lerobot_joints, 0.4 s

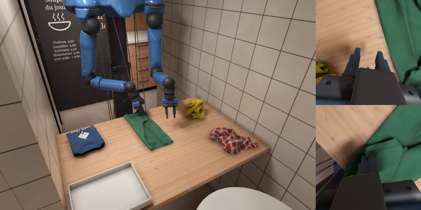R joints -42 -19 113 8 -76 -17, 288 12 42, 14 32 -94, 85 -52 -5, 3. L joints -14 4 104 -3 -97 -15, 487 122 104, 20 0 -98, -48 -87 -9, 36. Torso joints 757. Base. Camera 1377 -459 829, -75 41 -52, 47 88 1
{"right_j1.pos": -41.8, "right_j2.pos": -19.0, "right_j3.pos": 113.0, "right_j4.pos": 8.3, "right_j5.pos": -75.5, "right_j6.pos": -17.1, "right_grip.pos": 3, "left_j1.pos": -14.3, "left_j2.pos": 3.7, "left_j3.pos": 104.0, "left_j4.pos": -2.6, "left_j5.pos": -96.6, "left_j6.pos": -15.3, "left_grip.pos": 39, "t1.pos": 757.4, "forward.pos": 0.0, "left.pos": 0.0, "turn_left.pos": 0.0}

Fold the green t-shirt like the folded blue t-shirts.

{"right_j1.pos": -40.1, "right_j2.pos": -19.2, "right_j3.pos": 112.2, "right_j4.pos": 10.9, "right_j5.pos": -74.2, "right_j6.pos": -19.3, "right_grip.pos": 0, "left_j1.pos": -21.0, "left_j2.pos": 12.2, "left_j3.pos": 91.6, "left_j4.pos": -3.8, "left_j5.pos": -93.3, "left_j6.pos": 3.8, "left_grip.pos": 39, "t1.pos": 757.4, "forward.pos": 0.0, "left.pos": 0.0, "turn_left.pos": 0.0}
